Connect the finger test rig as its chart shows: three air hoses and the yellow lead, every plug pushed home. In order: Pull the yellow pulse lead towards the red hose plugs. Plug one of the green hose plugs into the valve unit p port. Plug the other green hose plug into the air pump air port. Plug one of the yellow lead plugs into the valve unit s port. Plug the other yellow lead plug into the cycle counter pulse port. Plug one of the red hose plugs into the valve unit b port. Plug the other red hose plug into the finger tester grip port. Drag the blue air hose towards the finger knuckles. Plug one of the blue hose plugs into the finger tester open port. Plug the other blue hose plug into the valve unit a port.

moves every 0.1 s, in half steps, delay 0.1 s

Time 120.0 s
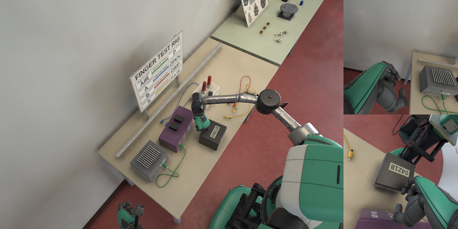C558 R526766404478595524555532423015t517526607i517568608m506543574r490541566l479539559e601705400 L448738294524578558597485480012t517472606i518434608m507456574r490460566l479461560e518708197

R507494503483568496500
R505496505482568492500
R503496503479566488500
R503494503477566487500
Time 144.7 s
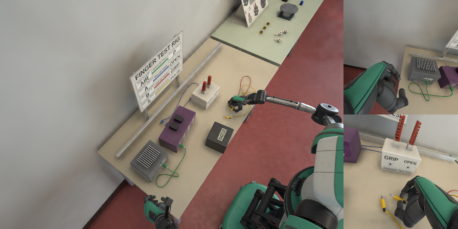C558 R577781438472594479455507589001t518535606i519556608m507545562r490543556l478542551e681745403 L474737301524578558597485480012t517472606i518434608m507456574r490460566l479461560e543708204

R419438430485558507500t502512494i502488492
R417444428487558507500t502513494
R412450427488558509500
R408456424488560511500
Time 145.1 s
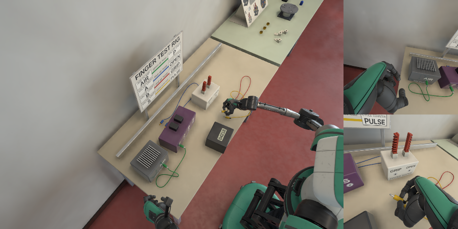C558 R560769424460590484495515599000t518535606i519556608m507545562r490543556l478542551e657753400 L474738301524578558597485480012t517472606i518434608m507456574r490460566l479461560e543708204

R413468429488562513500i502487492
R421480438490560512500e380498455
R439494456494548510500
R460506476496534509500
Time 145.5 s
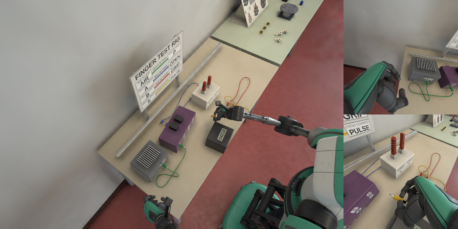C558 R542763411448586497534523591000t518535606i519556608m507545562r490543556l478542551e633754392 L473738301524578558597485480012t517472606i518434608m507456574r490460566l479461560e543708204

R481510490499520506500
Ri502488492
Rt501508496i501491494
Rt501505498i501494496
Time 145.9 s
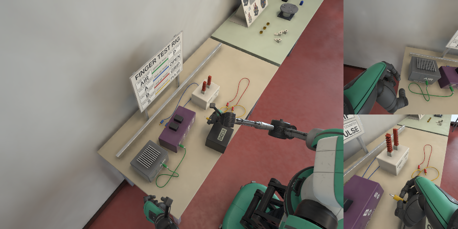C558 R538764409446584504545525586000t518535606i519556608m507545562r490543556l478542551e630754389 L474738301524578558597485480012t517472606i518434608m507456574r490460566l479461560e543708204

hold
hold
hold
hold
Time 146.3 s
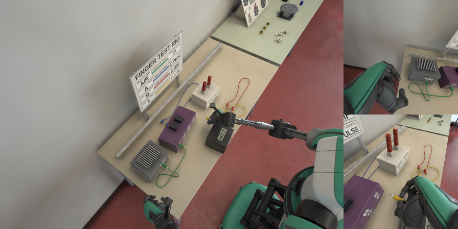C558 R538764409445584503544525586001t518535607i519556608m507545562r490543556l478542551e630754389 L474738301524578558597485480012t517472606i518434608m507456574r490460566l479461560e543708204

R497484503498500500500
R491466504496500499500
R480458511489498496500
R470468515480494494500t501504498
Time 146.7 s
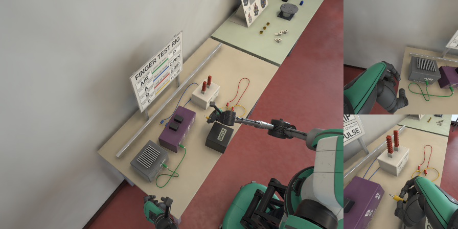C558 R538761410446584502544526586001t518535607i519556608m507545562r490543556l478542551e628753389 L474738301524578558597485480012t517472606i518434608m507456574r490460566l479461560e543708204

R469506515472492492500t501505498
R472546514467492491500e480478502
R478570513470494492500t501506497i501493495e493484508
R483574514476494495500t501507497i501492495e497492503
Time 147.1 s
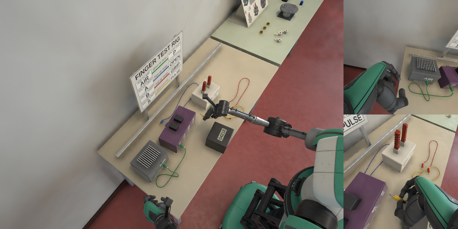C558 R531764413452586482542541581001t518534606i519556608m507545562r490543556l478542551e621746390 L474738301524578558597485480012t517472606i518434608m507456574r490460566l479461560e543708204

R484576510481496496500t501508496i501491494e496498499
R485576507487496497500t501509496i502490494e498496502
R489570506493498497500t501511495i502490493e500498500
R491558506
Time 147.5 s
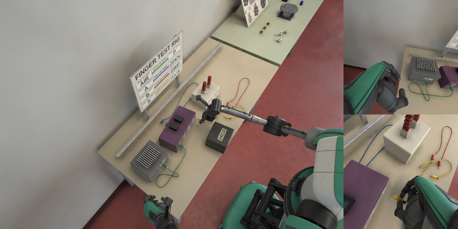C558 R528779414455584470541549576001t518534606i521555608m507545562r490543556l478542551e620745390 L474738301524578558597485480012t517472606i518434608m507456574r490460566l479461560e543708204

R495546503i499489493
R497534503500500500500
R498518502t502508496i500491494
Rt502505498i501494496
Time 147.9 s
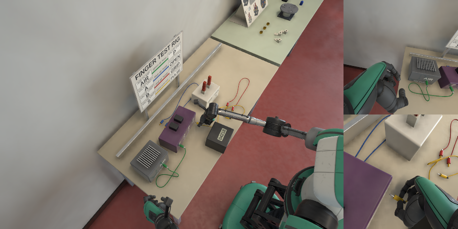C558 R527788415456584469542550576001t518535607i519555608m507545562r490543556l478542551e619746388 L474738301524578558597485480012t517472606i518434608m507456574r490460566l479461560e543707204

R500500500t501504498i501495497
hold
hold
R495500505504490507500
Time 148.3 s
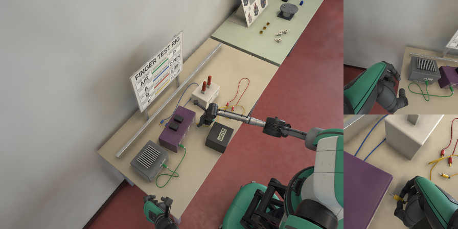C558 R527789415456584469542550576001t518534607i519555608m507545562r490543556l478542551e619746388 L474738301524578558597485480012t517472606i518434608m507456574r490460566l479461560e543707204

R490500508507482513500
R490500508504486509500
R491498506
R495500503
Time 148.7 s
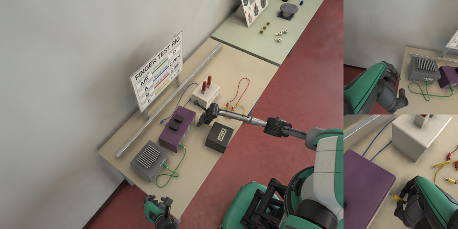C558 R525789416454582467532550581001t518534606i519555608m507545562r490543556l478542551e621746389 L474738301524578558597485480012t517472606i518434608m507456574r490460566l479461560e543707204

R494498501
hold
hold
R500500502
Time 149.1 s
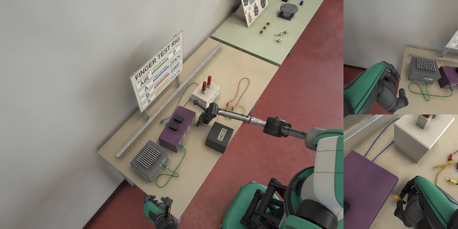C558 R524789416454582467532550581001t518534606i519555608m507545562r490543556l478542551e620746389 L474738301524578558597485480012t517472606i518434608m507456574r490460566l479461560e543707204

hold
hold
R498498500
hold
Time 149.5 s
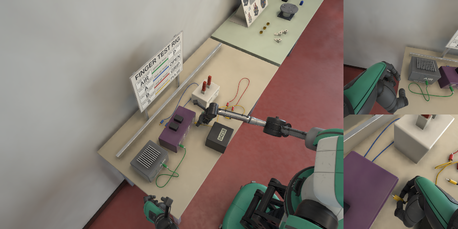C558 R524789416454582467532550581001t518534606i519555608m507545562r490543556l478542551e620746389 L474738301524578558597485480012t517472606i518434608m507456574r490460566l479461560e543707204

R497498503500500502500
R495500503t501506498i501494496
R493500504t501507497i502493495
R491498504t502508497i502492495
